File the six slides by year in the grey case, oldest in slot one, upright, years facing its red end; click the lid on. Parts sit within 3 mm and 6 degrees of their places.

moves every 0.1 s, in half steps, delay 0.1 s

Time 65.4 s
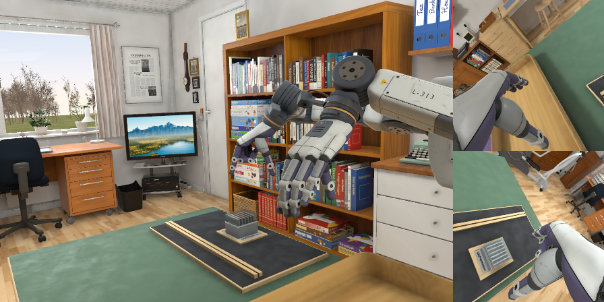C508 R517548493500600501406500534071t515488623i515605624m506543574r490541566l479539560e568510563 L534542399500600500582500557096t515512623i521394624m504394625r487393622l472396602e616521363

hold
hold
hold
hold
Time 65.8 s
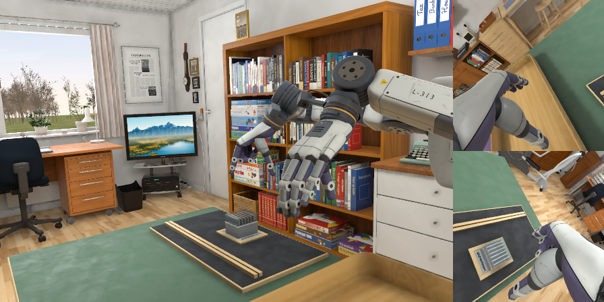C508 R517548493500600501406500534071t515488623i515605624m506543574r490541566l479539560e568510563 L534542399500600500582500557096t515512623i521394624m504394625r487393622l472396602e616521363

done
